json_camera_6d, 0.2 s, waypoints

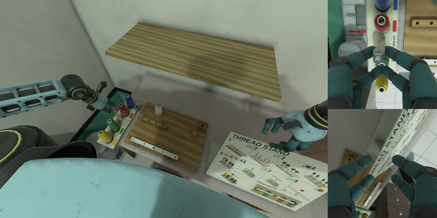R 381 97 405, 1 53 85, 11 84 -53, 29, tips 19 -23 131, 19 23 131, -19 23 131, -19 -23 131. L -290 -7 616, 7 31 95, 93 33 -18, 8, tips 19 9 130, 19 -15 130, -19 -5 130, -19 5 130. Base. Head 18 58. Camera 730, 0 -53 -85
{"right": {"position": [0.381, 0.097, 0.405], "rotation": [0.994, -0.097, 0.051, 0.110, 0.840, -0.531], "gripper": 0.029, "thumb": [0.019, -0.023, 0.131], "index": [0.019, 0.023, 0.131], "middle": [-0.019, 0.023, 0.131], "ring": [-0.019, -0.023, 0.131]}, "left": {"position": [-0.290, -0.007, 0.616], "rotation": [0.370, -0.890, 0.264, 0.926, 0.331, -0.181], "gripper": 0.008, "thumb": [0.019, 0.009, 0.130], "index": [0.019, -0.015, 0.130], "middle": [-0.019, -0.005, 0.130], "ring": [-0.019, 0.005, 0.130]}, "base": [0.000, 0.000, 0.000], "head": [0.313, 1.011]}

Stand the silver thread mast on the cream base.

{"right": {"position": [0.381, 0.097, 0.406], "rotation": [0.994, -0.098, 0.050, 0.110, 0.840, -0.532], "gripper": 0.030, "thumb": [0.019, -0.023, 0.131], "index": [0.019, 0.023, 0.131], "middle": [-0.019, 0.023, 0.131], "ring": [-0.019, -0.022, 0.131]}, "left": {"position": [-0.291, -0.007, 0.617], "rotation": [0.370, -0.889, 0.270, 0.926, 0.331, -0.182], "gripper": 0.000, "thumb": [0.019, -0.004, 0.124], "index": [0.019, 0.008, 0.119], "middle": [-0.019, 0.013, 0.118], "ring": [-0.019, -0.013, 0.119]}, "base": [0.000, 0.000, 0.000], "head": [0.310, 1.011]}
